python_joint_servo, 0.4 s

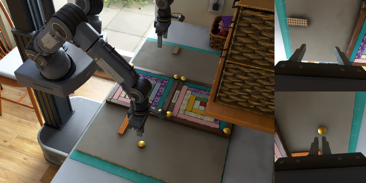R joints 3 44 -13 82 -14 50 -4, 541 -319 828, 2 -1 -100, 0 -100 1, 10. L joints -13 30 -20 106 -15 45 6, 446 242 868, 0 0 -100, 0 -100 0, 79. Torso joints 470. Camera 784 -949 1716, -27 66 -70, 93 37 -1
right.servo_j([0.058, 0.760, -0.230, 1.433, -0.249, 0.877, -0.066])
right.gripper.move(0.010)
left.servo_j([-0.230, 0.518, -0.341, 1.845, -0.259, 0.793, 0.110])
left.gripper.move(0.079)
torso.move(0.470)

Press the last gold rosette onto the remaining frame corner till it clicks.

right.servo_j([0.069, 0.769, -0.224, 1.417, -0.242, 0.889, -0.079])
right.gripper.move(0.000)
